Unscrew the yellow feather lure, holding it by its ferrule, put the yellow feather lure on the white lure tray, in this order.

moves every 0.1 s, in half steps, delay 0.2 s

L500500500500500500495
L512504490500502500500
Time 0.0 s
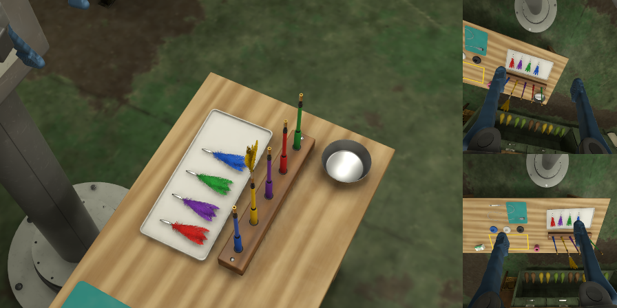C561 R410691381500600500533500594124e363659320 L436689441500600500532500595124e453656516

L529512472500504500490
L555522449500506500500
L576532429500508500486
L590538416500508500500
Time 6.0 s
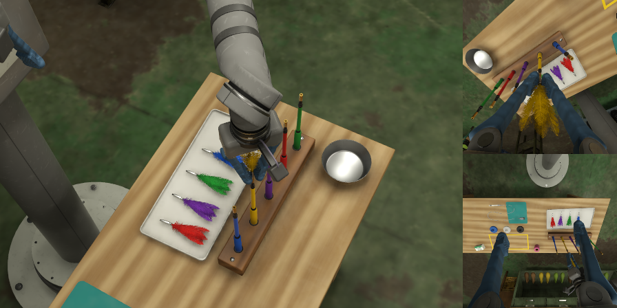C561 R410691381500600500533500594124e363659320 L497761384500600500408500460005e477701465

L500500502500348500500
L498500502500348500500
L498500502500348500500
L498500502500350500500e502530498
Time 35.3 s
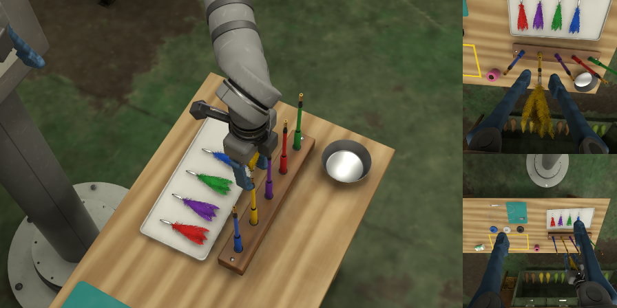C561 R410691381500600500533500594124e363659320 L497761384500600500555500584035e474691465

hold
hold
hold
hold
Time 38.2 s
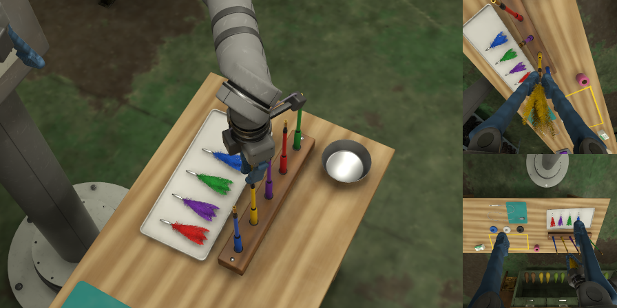C561 R410691381500600500533500594124e363659320 L497761384500600500540500408005e477706465

L500500500500348500500e501530496
L500500500500350500500
L500500500500350500500
L500500500498352500500
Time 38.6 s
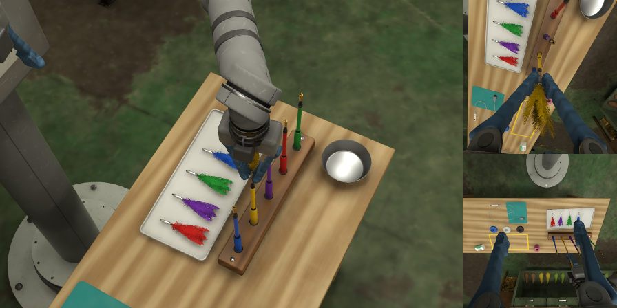C561 R410691381500600500533500594124e363659320 L497760384500600500595500468005e477710464

L500500500498362500500
L500500500498376500500
L500500500500396500529e496538489
L500500500500430500500e496534489
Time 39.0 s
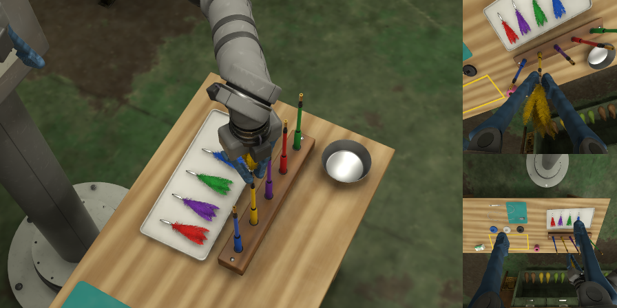C561 R410691381500600500533500594124e363659320 L497760384500600500588500547005e477715463

Le496526491
hold
hold
hold
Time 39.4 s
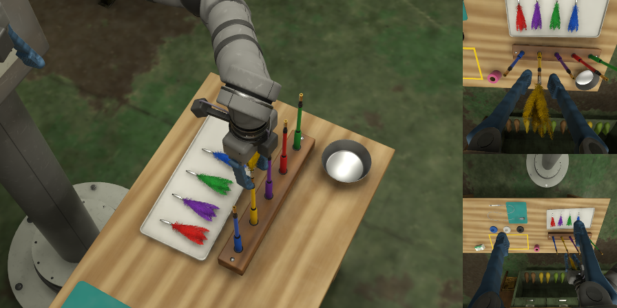C561 R410691381500600500533500594124e363659320 L497760384500600500557500582035e477720461

L500500500500514500500
L500500500500554500500e503476507
L500500500500598500500
L500500500500630500500
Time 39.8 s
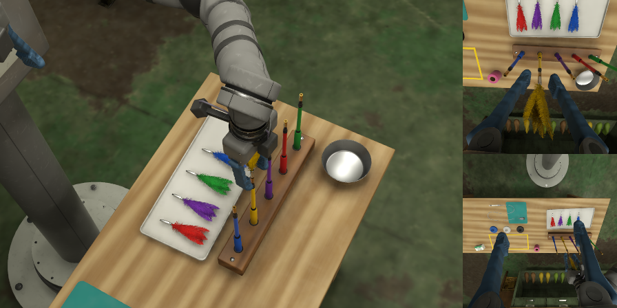C561 R410691381500600500533500594124e363659320 L497760384500600500560500580035e477720461

L500500500500644500500
L500500500500650500500
L500500502500650500500
L500498500500652502500
